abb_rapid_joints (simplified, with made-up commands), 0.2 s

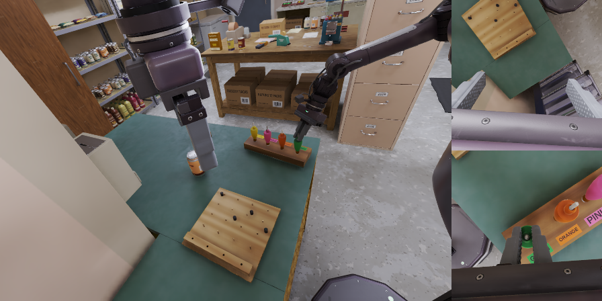R joints 79 100 -102 108 -45 14 -129, 404 -422 135, 34 37 -87, 73 -68 0, 13. L joints 159 1 -147 82 -53 75 -155, 504 86 513, 0 0 -100, -71 71 0, 110. Torso joints 832. Base. Camera 348 277 677, 38 -66 -64, -91 -37 -17
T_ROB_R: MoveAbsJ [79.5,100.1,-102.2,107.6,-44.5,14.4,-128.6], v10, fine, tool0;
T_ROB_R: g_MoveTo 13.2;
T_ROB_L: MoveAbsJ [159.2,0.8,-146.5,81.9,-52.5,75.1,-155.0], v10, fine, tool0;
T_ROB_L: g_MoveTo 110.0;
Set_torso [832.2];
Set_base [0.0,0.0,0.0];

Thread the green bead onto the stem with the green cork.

T_ROB_R: MoveAbsJ [79.3,100.0,-102.3,107.7,-44.4,14.0,-128.6], v10, fine, tool0;
T_ROB_R: g_MoveTo 24.2;
